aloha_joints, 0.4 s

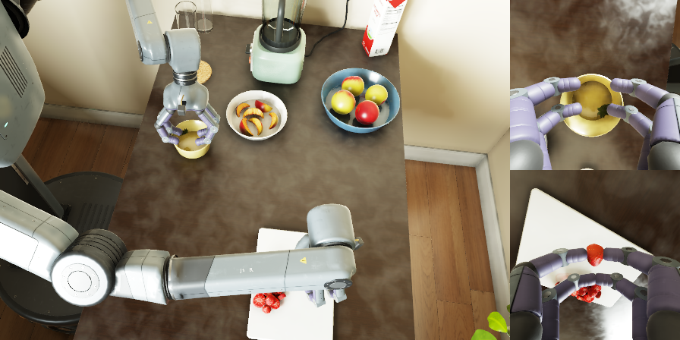R joints 66 18 -39 41 -140 96 -111, 807 -221 54, 2 -4 -100, 50 -86 5, 18, tips 23 -19 156, 22 19 156, -22 7 157, -22 -7 157. L joints 47 74 -65 140 78 -67 67, 451 124 51, 3 -38 -92, -100 -8 0, 41, tips 22 30 156, 22 -30 156, -22 -30 156, -22 29 156. Torso joints 549. Camera 688 -554 1068, -4 51 -86, 99 12 2
[0.827, 1.285, -1.143, 2.451, 1.369, -1.173, 1.172, 0.27, 0.022, 0.030, 0.156, 0.022, -0.030, 0.156, -0.022, -0.030, 0.156, -0.022, 0.029, 0.156, 1.152, 0.316, -0.684, 0.719, -2.441, 1.681, -1.940, 0.12, 0.023, -0.019, 0.156, 0.022, 0.019, 0.156, -0.022, 0.007, 0.157, -0.022, -0.007, 0.157, 0.549]

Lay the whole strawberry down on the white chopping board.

[0.827, 1.286, -1.143, 2.451, 1.369, -1.173, 1.172, 0.27, 0.022, 0.030, 0.156, 0.022, -0.030, 0.156, -0.022, -0.030, 0.156, -0.022, 0.029, 0.156, 1.116, 0.302, -0.700, 0.726, -2.438, 1.646, -1.915, 0.02, 0.022, -0.014, 0.153, 0.026, 0.011, 0.152, -0.022, -0.002, 0.151, -0.022, 0.002, 0.152, 0.549]
